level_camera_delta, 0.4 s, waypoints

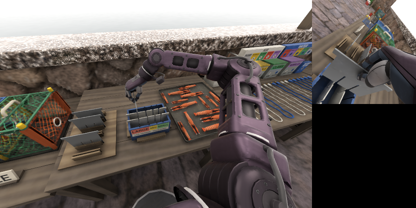R -97 311 350, -8 100 -3, -97 -8 -22, 0, tips 12 34 103, 20 43 105, 5 44 104, -8 36 47, -19 35 43. Base. Head -31 44. Camera 529, 0 69 72, 100 0 0

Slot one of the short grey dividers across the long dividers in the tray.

R500524499499504500500t507537475i493479487m498482488r500500500l500499501 B500500500
